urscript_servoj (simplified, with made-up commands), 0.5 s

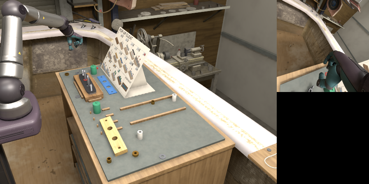R joints -69 43 -23 72 17 30 0, 446 547 153, 0 0 -100, 71 71 0, 19, tips 17 23 107, 17 70 108, 6 43 74, -10 40 66, -22 39 60. Torso joints 706. Base. Camera 152 -1051 792, 36 77 -52, 91 -42 0
servoj([-1.2009, 0.7587, -0.4024, 1.2644, 0.3001, 0.5281, -0.0017])
rq_move(205)
set_thumb([0.017, 0.023, 0.107])
set_index([0.017, 0.070, 0.108])
set_middle([0.006, 0.043, 0.074])
set_ring([-0.010, 0.040, 0.066])
set_little([-0.022, 0.039, 0.060])
set_torso([0.706])
set_base([0.000, 0.000, 0.0000])

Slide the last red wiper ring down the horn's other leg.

servoj([-1.1811, 0.8469, -0.4799, 1.2134, 0.3066, 0.5264, 0.1256])
rq_move(204)
set_middle([0.006, 0.044, 0.073])
